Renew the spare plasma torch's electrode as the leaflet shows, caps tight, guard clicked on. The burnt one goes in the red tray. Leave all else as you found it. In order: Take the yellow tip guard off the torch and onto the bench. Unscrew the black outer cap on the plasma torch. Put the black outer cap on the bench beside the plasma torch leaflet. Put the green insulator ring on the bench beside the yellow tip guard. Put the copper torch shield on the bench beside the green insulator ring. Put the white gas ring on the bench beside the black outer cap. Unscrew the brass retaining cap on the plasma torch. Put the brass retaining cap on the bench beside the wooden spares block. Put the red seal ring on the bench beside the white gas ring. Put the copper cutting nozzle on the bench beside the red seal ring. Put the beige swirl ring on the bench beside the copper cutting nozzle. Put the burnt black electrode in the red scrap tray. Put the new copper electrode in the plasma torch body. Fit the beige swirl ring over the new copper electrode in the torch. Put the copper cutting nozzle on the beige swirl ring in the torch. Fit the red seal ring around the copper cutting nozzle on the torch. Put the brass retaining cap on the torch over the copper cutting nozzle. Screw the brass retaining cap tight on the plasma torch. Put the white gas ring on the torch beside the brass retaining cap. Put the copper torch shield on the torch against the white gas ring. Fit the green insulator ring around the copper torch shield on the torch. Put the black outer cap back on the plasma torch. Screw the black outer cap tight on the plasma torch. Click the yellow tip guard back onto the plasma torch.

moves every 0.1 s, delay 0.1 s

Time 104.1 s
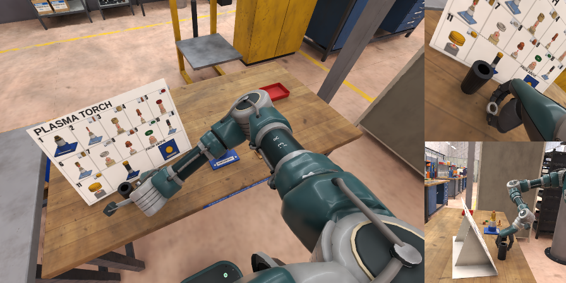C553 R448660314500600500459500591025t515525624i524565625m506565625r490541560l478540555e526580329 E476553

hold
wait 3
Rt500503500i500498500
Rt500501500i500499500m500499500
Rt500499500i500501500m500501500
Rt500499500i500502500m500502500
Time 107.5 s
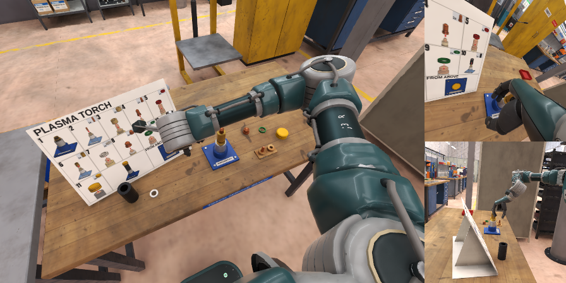C553 R487620341500600500525500597042t515519624i523575625m506575625r490540566l479539559e563557330 E476553

R539474527501519499500
R538487526500519500500e525492490
R534502523500519500500e519497492
R524512516500518499500
R513516509501517499500
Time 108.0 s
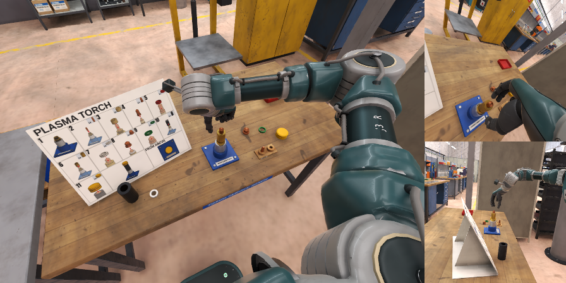C553 R506613355499600500556500583042t515519624i523575625m506575625r490540566l479539559e573555326 E476553

R504512503501511500500
R500506499
hold
hold
hold
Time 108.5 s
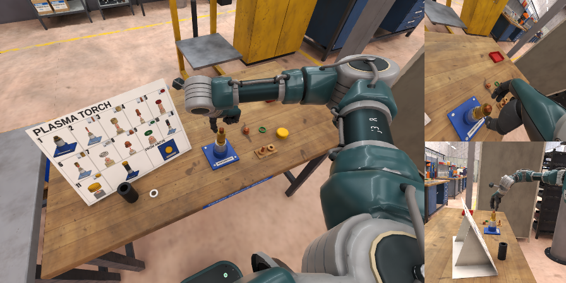C553 R508618356500600500566500575042t515519624i523575625m506575625r490540566l479539559e572557326 E476553

hold
R500504499
R500510499
R501516499
R500520499
R500520499500500500500
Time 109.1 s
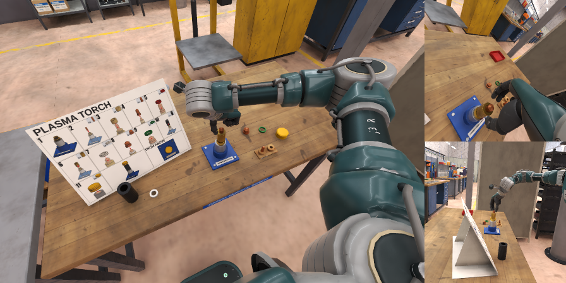C553 R508622357500600500566500575042t515519624i523575625m506575625r490540566l479539559e572559326 E476553

R500518499
R500512499
R500507498
hold
hold
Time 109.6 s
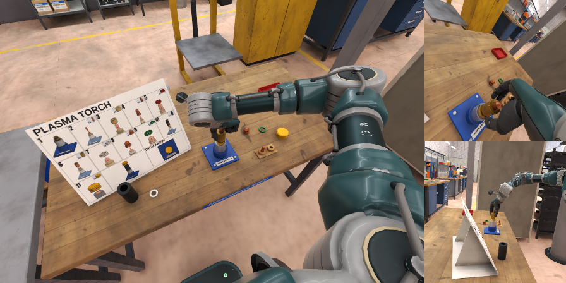C553 R508629357500600500566500575042t515519624i523575625m506575625r490540566l479539559e571562326 E476553

hold
Rt500505500i500495500m500495500
hold
Rt500505500i500495500m500495500
Rt500504500i500495500m500495500
Rt500504500i500495500m500495500
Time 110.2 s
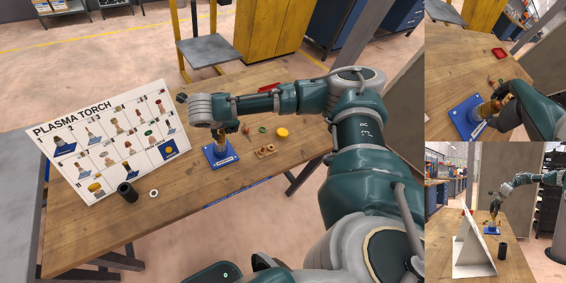C553 R508629357500600500566500575031t515523624i523570625m506570625r490540566l479539559e571562326 E476553

Rt500504500i500495500m500495500
Rt500499500i500501500m500495500
Rt500504499i500497499m500499499
Rt501511497i499494498m500496498r500500497l500500498
Rt501514497l501500497
Rt501512497m500495498
Rt501512497i499493498r500500497l501501498
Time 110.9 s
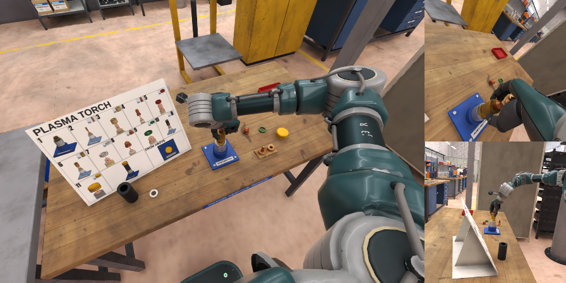C553 R508629357500600500566500575025t515526624i524568625m506566625r490540564l479539557e571562326 E476553

Rl500500498
Rm500494498r500500497l500500498
Rt501513497r500500497l500500498
R499499499500496499500t501520494i499489497m500491496l500501498e502494500
R499499499500488499500t502529490i498484496m500487495r499501497l500501498
R499499499500482500500t503530489i498484495m500486494l500501498
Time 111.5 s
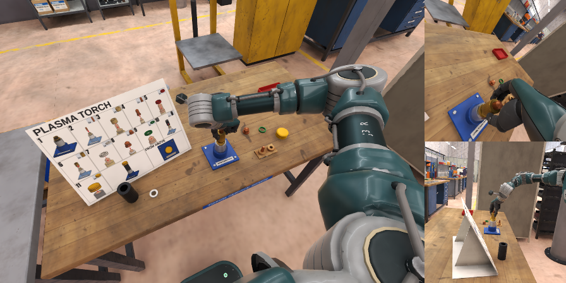C553 R508630357501600500561500579024t516527624i524567625m506565625r490540559l479541553e572561326 E476553

R500499499500479500500t503533487i498482495m499485494
R499499500500476500500t502534486i498481494r500501499l500501499
R498499500500472500500t499534486l500501499
R498499500500467501500r500501499
R498499500500462501500t495533486i497480493r500501499e530493480
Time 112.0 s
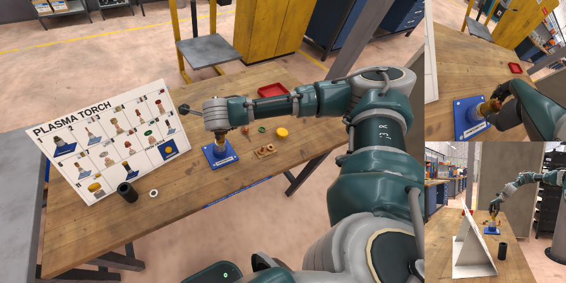C553 R508630357501600500526500596022t522528624i524567626m504562624r490542557l478542551e580559322 E476553

R498500500500457500500t493533486
R497500500500454500500
R498499499500463501500t492533485m502488494r500501499
R499500500500481501500
hold
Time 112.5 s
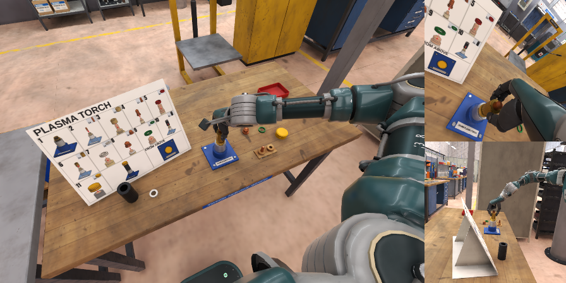C553 R508630357500600500460500592023t514528624i524566625m505565625r490543556l478542551e593557312 E476553

Rt503534486i498484494m500484493
hold
R500499499500496500500t506530489i498488496m500487495
R499499499500489500500t506526492i497490497m500489496
R499499498500480500500t506523493i497492498m501490497e506492495
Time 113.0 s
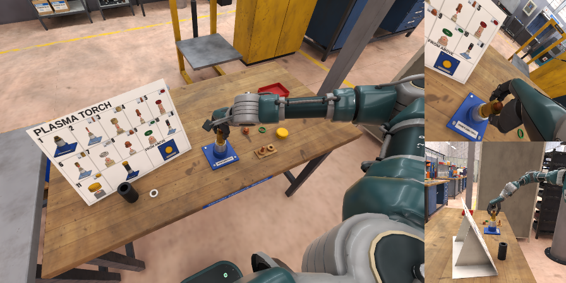C553 R508630357500600500452500588023t511527624i525564625m505565625r490543556l478542551e595556311 E476553

R499500498499472500500t505522494m501491497
R499500498499467500500t503518495i498493498m501493497
R499500497499466500500t502513497i498495498m500495498
R499500497500467500500t502515496i498494498m500494498
R499500498500468500500
